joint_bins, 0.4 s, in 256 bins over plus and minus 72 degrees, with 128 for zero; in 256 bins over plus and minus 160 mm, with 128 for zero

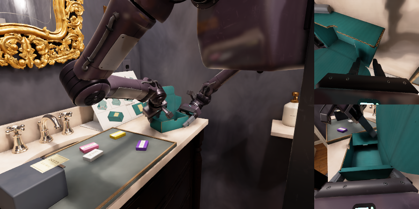R joints 62 27 -109 42 -20 61 -145, 559 -111 15, -6 87 -49, 100 7 0, 106. L joints 39 30 -71 89 -14 -46 104, 581 19 52, 65 -24 -72, -7 92 -37, 37. Torso joints 912. Base. Camera -221 409 344, 86 -44 -24, -46 -89 -3

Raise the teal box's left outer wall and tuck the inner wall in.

128 128 128 128 128 128 128 242 139 113 109 115 133 98 117 92 128 128 128 128
